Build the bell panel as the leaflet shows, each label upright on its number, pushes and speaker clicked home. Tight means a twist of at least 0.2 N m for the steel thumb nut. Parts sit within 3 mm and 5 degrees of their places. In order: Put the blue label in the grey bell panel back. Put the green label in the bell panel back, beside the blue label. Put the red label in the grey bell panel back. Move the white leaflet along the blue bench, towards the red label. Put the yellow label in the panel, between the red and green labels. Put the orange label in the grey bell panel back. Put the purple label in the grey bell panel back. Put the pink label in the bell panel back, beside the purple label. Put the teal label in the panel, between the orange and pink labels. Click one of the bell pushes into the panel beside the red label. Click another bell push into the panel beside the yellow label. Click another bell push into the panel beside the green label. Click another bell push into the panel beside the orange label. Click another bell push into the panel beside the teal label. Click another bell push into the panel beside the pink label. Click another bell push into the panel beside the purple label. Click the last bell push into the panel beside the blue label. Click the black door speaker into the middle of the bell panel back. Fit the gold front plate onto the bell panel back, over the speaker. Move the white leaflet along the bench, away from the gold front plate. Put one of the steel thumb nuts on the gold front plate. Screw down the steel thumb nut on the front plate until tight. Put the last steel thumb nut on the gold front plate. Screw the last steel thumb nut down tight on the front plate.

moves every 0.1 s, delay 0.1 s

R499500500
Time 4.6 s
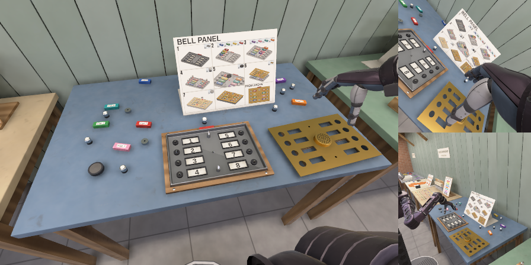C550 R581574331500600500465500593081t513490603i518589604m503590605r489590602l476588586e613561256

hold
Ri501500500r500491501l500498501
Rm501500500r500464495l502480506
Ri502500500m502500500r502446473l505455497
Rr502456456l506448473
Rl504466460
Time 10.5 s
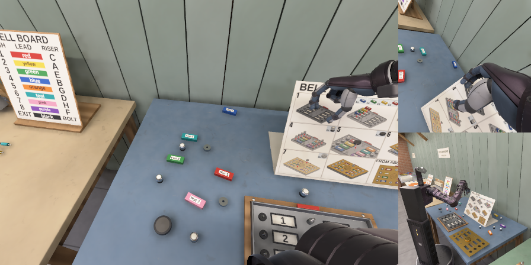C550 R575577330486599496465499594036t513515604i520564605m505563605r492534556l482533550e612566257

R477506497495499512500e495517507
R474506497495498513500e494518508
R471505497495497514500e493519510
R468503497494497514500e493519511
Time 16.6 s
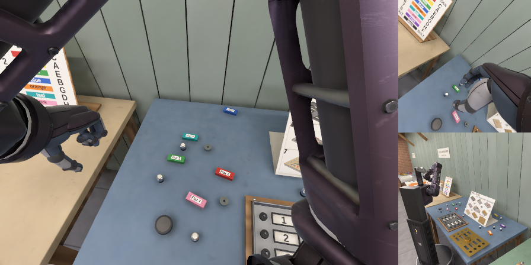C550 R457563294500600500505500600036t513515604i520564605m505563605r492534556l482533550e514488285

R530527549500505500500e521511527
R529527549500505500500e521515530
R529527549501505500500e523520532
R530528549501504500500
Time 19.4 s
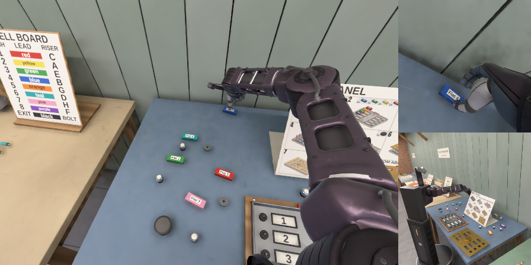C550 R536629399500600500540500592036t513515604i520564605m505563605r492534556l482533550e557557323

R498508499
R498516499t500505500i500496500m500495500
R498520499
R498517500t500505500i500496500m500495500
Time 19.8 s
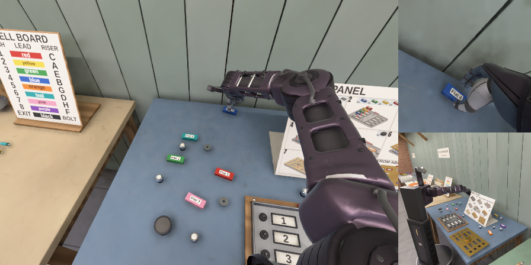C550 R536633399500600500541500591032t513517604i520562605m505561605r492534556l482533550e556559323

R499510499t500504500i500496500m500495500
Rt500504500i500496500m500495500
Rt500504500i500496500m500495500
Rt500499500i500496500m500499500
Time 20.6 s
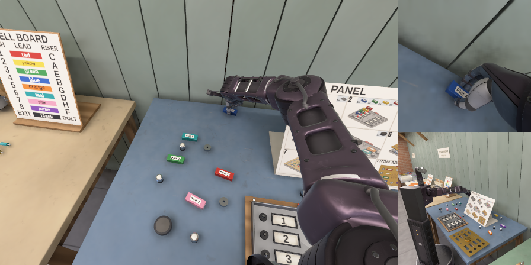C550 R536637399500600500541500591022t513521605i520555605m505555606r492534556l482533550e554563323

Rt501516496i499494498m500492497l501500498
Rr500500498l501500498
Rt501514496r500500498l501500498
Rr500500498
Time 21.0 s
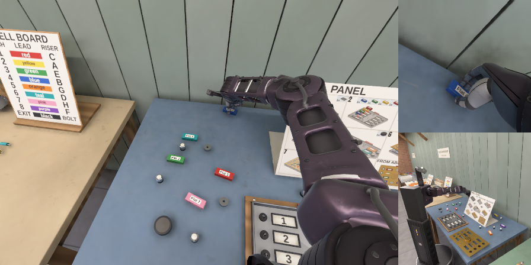C550 R536637399500600500541500591019t513523604i519555605m506555605r492534553l483533548e554563323

Rr500500498l500500498
hold
Rr500500498l500500498
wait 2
R499485498r500501498l500501499e503487501
R499473497e509480500
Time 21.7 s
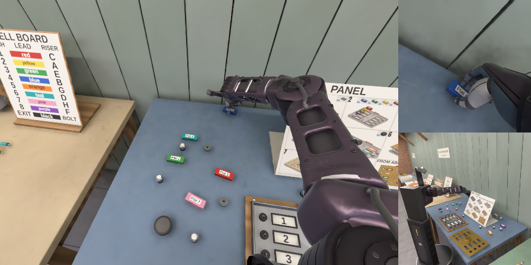C550 R536637399500600500540500591019t513523604i520555605m506555605r492534549l482533545e554563323

R501467489500498500500
R503471479500495500500
R505468469500491500500
R505463463500489500500r499501499l500501499
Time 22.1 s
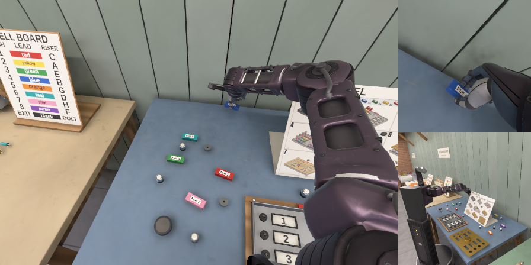C550 R536625394500600500537500593019t513523604i520555605m506555605r492534548l482534544e561554321

R505460459500488500500
R505460459499488500500e543479474
R504466465499489500500e534485477
R503475473499492500500e524489482
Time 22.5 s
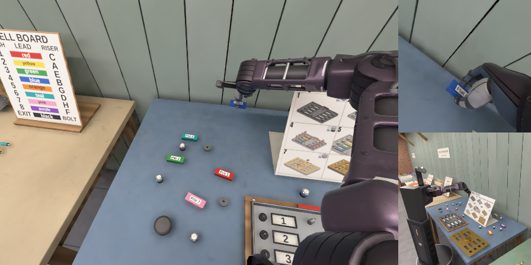C550 R539609379500600501520499598019t513523604i520555605m506555605r491535547l482535543e581544311

R501487485
R500494493499498500500
hold
hold
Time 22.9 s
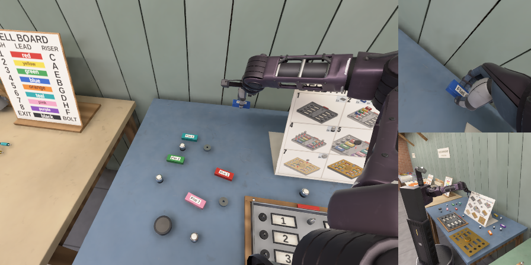C550 R539606375500600500516500599019t513523604i520555605m506555605r491535547l482535543e585543308

R491506494500497500500
R481513488500494500500
R471521482500490500500
R465526478500489500500
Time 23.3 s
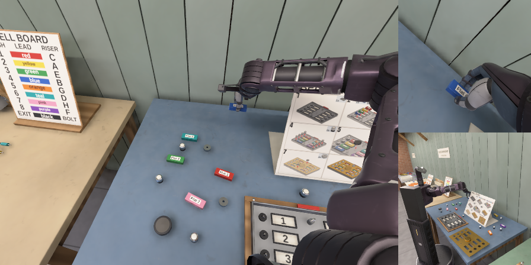C550 R535609372500600500511500599019t513523604i520555605m506555605r491535547l482535543e584543309

R462529476500487500500
R461529476500487500500e486518511
R468523480500489500500e487515509
R476518484500492500500
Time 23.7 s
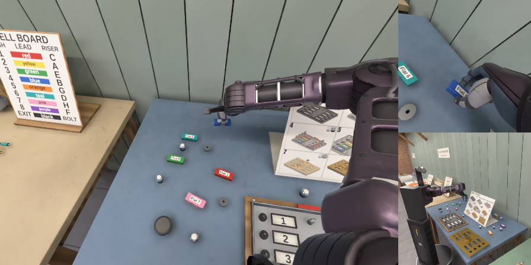C550 R521620364500600500495500600019t513523604i520555605m506555605r491535547l482535543e579548313

R486509490
hold
R499500498
R500500499
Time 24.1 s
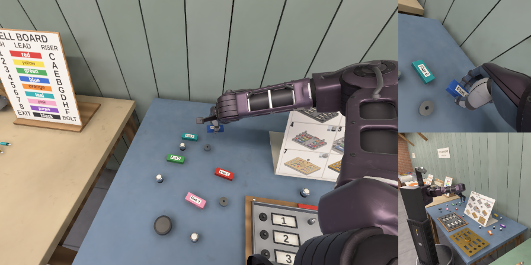C550 R516623361500600500490500599019t513523604i520555605m506555605r491535547l482535543e576550315

hold
hold
B499500499
B494503493
B485509480
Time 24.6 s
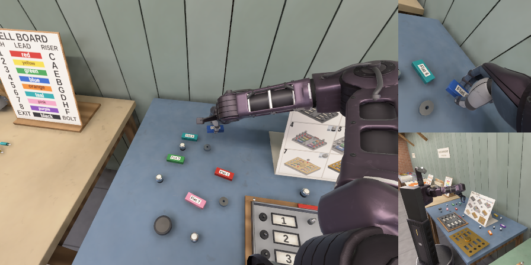C550 R516623361500600500490500599019t513523604i520555605m506555605r491535547l482535543e576550315

B474516464
B463522450
B454527439
B448532430
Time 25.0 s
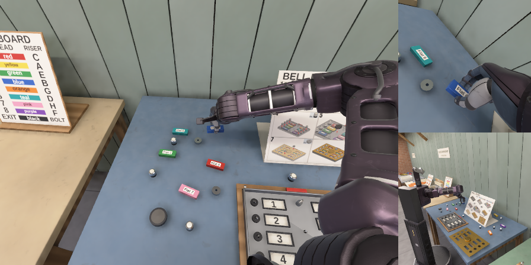C550 R516623360500600500490500599019t513523604i520555605m506555605r491535547l482535543e577550313

B444535424
B443537422
B443536423
B446534426
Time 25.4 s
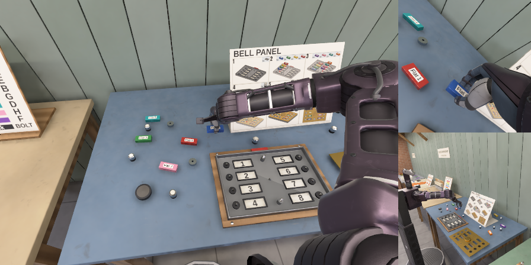C550 R516623361500600500490500599019t513523604i520555605m506555605r491535547l482535543e576550315

B452530435
B459525445
B468519457
B479512471
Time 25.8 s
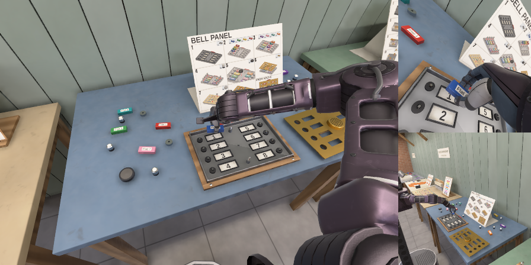C550 R516623361500600500490500599019t513523604i520555605m506555605r491535547l482535543e576550316

B490506486
hold
hold
hold
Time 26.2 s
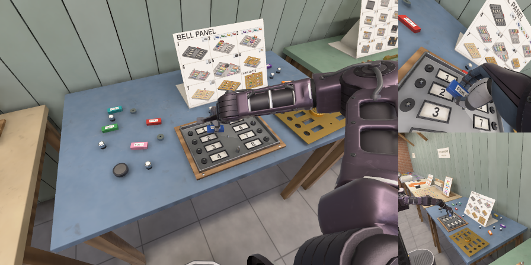C550 R517623362500600500490500599019t513523604i520555605m506555605r491535547l482535543e576551316

Rt500513496m499491496r500501500
hold
hold
hold
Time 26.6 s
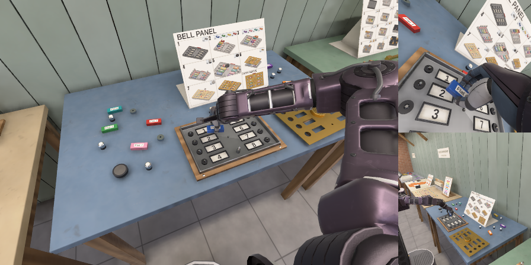C550 R516623361500600500490500599019t513523604i519555605m505554605r491536547l482535543e576550315

R501504488498495498500
R503509474496489497500
R505513462495484495500
R505515458494482495500
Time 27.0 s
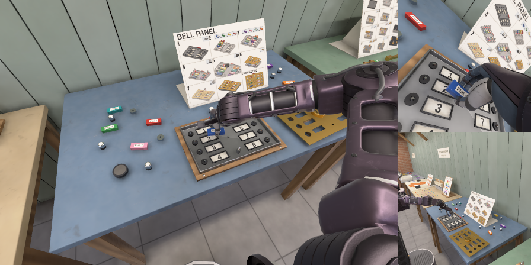C550 R517625357502600498484503599019t513523604i519555605m505554605r491536547l482535543e578551314

R505515460495482494500e514508491
R503512466495485495500e511507492
R502507479497491497500
hold
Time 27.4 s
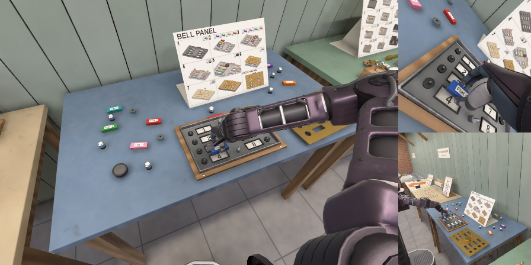C550 R519630342510599493463511592019t513523604i519555605m505554605r491536547l482535543e583553311

hold
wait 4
R499500500
hold
hold
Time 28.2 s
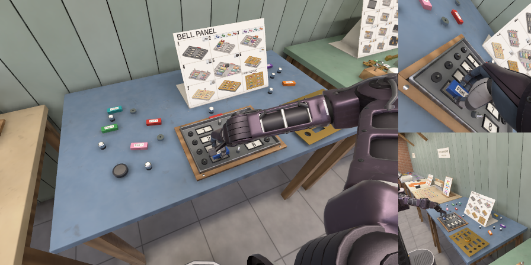C550 R519631340511599492460512591019t513523604i519555605m505554605r491536547l482535543e583554310

hold
R500503499t499514496m500492497
R500507499
R499508500500500501500
R498506500500500502500
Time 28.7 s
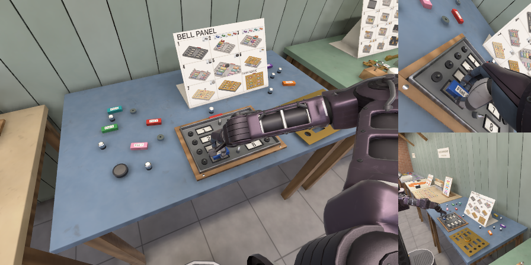C550 R519632340511599491460512591019t512523604i519555605m505554605r491536547l482535543e583554310

R499505499504500507500
R501506497509500511500
R502504497508500509500
R501502498
